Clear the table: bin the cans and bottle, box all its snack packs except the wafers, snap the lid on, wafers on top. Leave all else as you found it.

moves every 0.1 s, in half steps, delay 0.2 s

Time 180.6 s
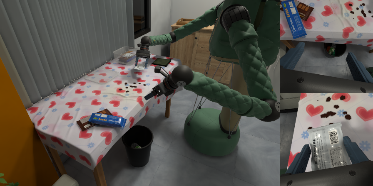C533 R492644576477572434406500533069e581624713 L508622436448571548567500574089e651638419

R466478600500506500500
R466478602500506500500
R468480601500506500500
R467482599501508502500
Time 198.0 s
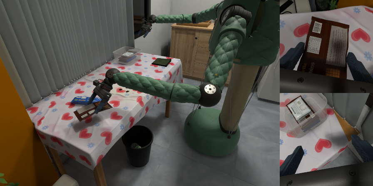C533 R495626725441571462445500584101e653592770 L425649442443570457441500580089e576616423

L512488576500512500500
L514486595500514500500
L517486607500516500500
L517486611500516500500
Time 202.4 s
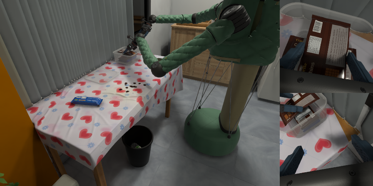C533 R495626726441571462445500584101e653591770 L459649670438569537552500585089e529632530

hold
hold
hold
hold
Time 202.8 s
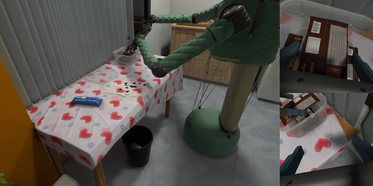C533 R495626726441571462445500584101e653591770 L459650670438569537552500585110e529632530

hold
L500496496
hold
L500496496
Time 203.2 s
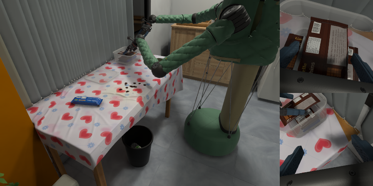C533 R495626726441571462445500584101e653591770 L459650670438569537552500585110e529632530

hold
hold
L504474498
L500452496
L492430484497506499500
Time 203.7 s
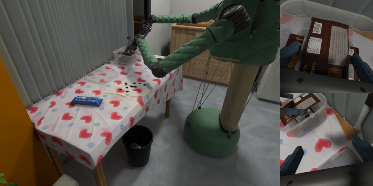C533 R495626726441571462445500584101e653591770 L459649670438569537552500585110e529632529

L484426466492514497500
L468448442488522497500
R499496494500500500509 L456478426483528497500
R491498480503498496500 L452496417480530496500
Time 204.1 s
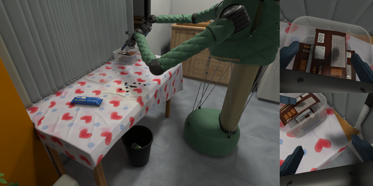C533 R495626726441571461445500584101e652591770 L455636663443572539560504580110e523623523

R479502461506496495500 L450500413480532494500
R466504437509494491500 L451502415482532495500
R455508419512492488500 L450500413482532495500
R448508409514492487500 L453500414480532496500
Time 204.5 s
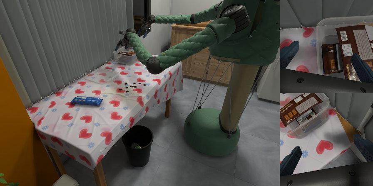C533 R491627719445574463443499582110e645594768 L444636646454579540576512563110e519614509

R450508409514492487500 L454500416480530496500
R451506410514492487500 L454498416480530496500
R450506409514490487500 L453498414480530494500
R447506406514490487500 L452498412480532494500
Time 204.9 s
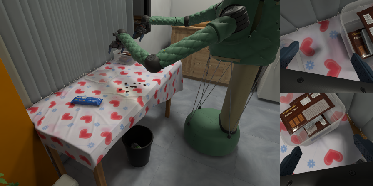C533 R480629700455583467438497578110e624597760 L434637628466586537589517542110e517606499

R448508409514492487500 L453502414482532495500
R449508407516490486500 L452500412480532496500
R449506407516490486500 L452500412480530496500
R448506408515490489500 L451498410480530496500
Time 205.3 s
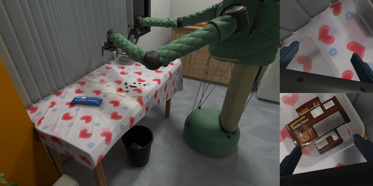C533 R468632681466590473432496573110e602597749 L423638610477592531597518518110e515598494

R449506411515492489500 L452498412480530496500
R451506410514492487500 L453498414480532496500
R448504409514490487500 L452498412480532496500
R449506411514490487500 L453500414480530496500
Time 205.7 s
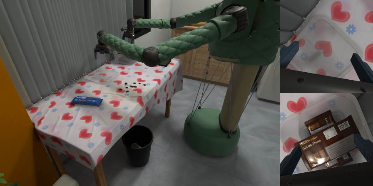C533 R457634661476595480427496568110e581595732 L412638591487597522599515492110e513591492

R449506411514492487500 L451498415480530496500
R449506411515492489500 L451498415479532497500
R451506415515490489500 L454496416479530497500
R449502411514490487500 L454496418480530496500
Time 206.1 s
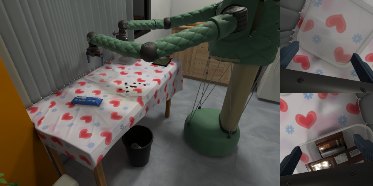C533 R445637642487599489422497562110e563590712 L401639572494599510594509468110e511584495

R451504415514492487500 L460496424483528497500
R454504418513492490500 L468494442486522498500
R458504425513492490500 L479494461488514499500
R467502440510494493500 L491494482
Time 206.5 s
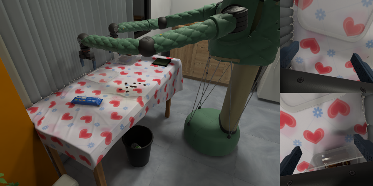C533 R434638624498600498418499557110e548584686 L392639556498600499586501449110e508578500

R479498461507496497500
R491496482
hold
hold
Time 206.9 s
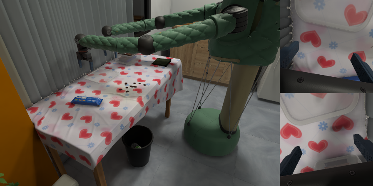C533 R428639614503600504416500554110e542579669 L390639554498600497585500447110e508577502

hold
R502516499500498500500 L506516499
R501538497 L508536498
R503562496500498500500 L511560499500498500500
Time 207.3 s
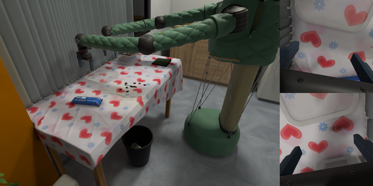C533 R428640614502600504415500553110e542580668 L390640554498600497585500447110e508578501

R504576498500498500500 L512576501
R503584501500498500500 L513586500500498500500
R504582498500496500500 L512580501
R505566497 L512566501498498501500
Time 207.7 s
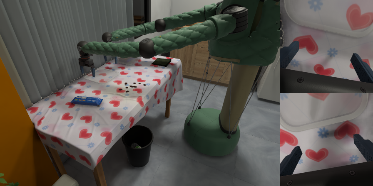C533 R428656613503600504415500552110e543587663 L392656553498600497585500448110e509585503

R504548498 L509546500
R503532496 L508532503501498502500
R501520493 L510522506
R499510489 L510510513
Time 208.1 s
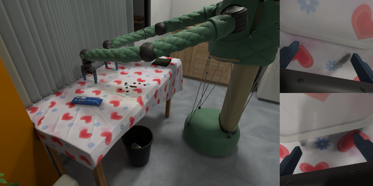C533 R428669612503600504414500551110e543592658 L393669554498600496586500449110e510590505

R499500489 L511500515
R500498491 L511500515500500500500
hold
L508500512
